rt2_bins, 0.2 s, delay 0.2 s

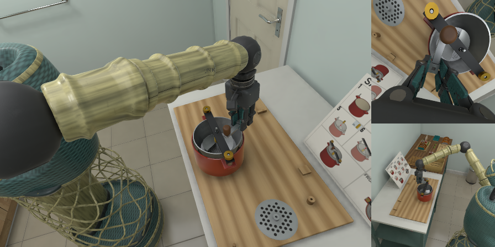R 779 5 204, 1 1 -100, -77 64 -1, 22. Camera 757 -513 747, -21 67 -72, 98 13 -16

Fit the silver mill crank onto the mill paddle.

0 106 127 124 128 129 95 254
